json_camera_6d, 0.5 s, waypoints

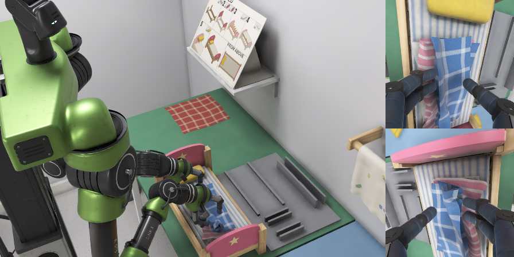R 63 290 1474, 41 62 67, -82 57 -4, 40, tips 0 -29 146, 12 28 147, -12 28 147. L 1 216 1579, 40 62 67, 82 -57 4, 40, tips 0 29 146, 12 -28 147, -12 -28 147. Base. Camera 1292, -8 -79 -61
{"right": {"position": [0.063, 0.290, 1.474], "rotation": [0.406, 0.534, -0.742, -0.819, 0.573, -0.036], "gripper": 0.040, "thumb": [0.000, -0.029, 0.146], "index": [0.012, 0.028, 0.147], "middle": [-0.012, 0.028, 0.147]}, "left": {"position": [0.001, 0.216, 1.579], "rotation": [-0.414, -0.531, 0.740, 0.817, -0.575, 0.044], "gripper": 0.040, "thumb": [0.000, 0.029, 0.146], "index": [0.012, -0.028, 0.147], "middle": [-0.012, -0.028, 0.147]}, "base": [0.000, 0.000, 0.000]}

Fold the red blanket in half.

{"right": {"position": [0.075, 0.287, 1.474], "rotation": [0.405, 0.533, -0.742, -0.889, 0.419, -0.184], "gripper": 0.040, "thumb": [0.000, -0.029, 0.146], "index": [0.012, 0.028, 0.147], "middle": [-0.012, 0.028, 0.146]}, "left": {"position": [0.012, 0.216, 1.576], "rotation": [-0.415, -0.528, 0.741, 0.886, -0.420, 0.197], "gripper": 0.040, "thumb": [0.000, 0.029, 0.146], "index": [0.012, -0.028, 0.146], "middle": [-0.012, -0.028, 0.146]}, "base": [0.000, 0.000, 0.000]}
